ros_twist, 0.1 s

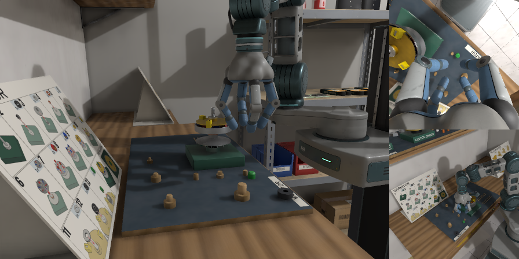R 421 118 1010, 0 -1 -100, 15 99 -1, 44, tips 0 -31 157, 31 0 158, 0 31 158, -32 0 158. Base. Camera 693 725 1154, -23 -94 -24, -97 24 -2

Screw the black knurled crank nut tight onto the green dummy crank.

twist: {linear: {x: -0.054, y: 0.172, z: -0.132}, angular: {x: -0.03, y: -0.02, z: 0.67}}
gripper: {position: 0.044}
thumb: {thumb_x: 0.000, thumb_y: 0.000, thumb_z: 0.000}
index: {index_x: 0.000, index_y: 0.000, index_z: 0.000}
middle: {middle_x: 0.000, middle_y: 0.000, middle_z: 0.000}
ring: {ring_x: 0.000, ring_y: 0.000, ring_z: 0.000}
cmd_vel: {linear: {x: 0.000, y: 0.000}, angular: {z: 0.00}}
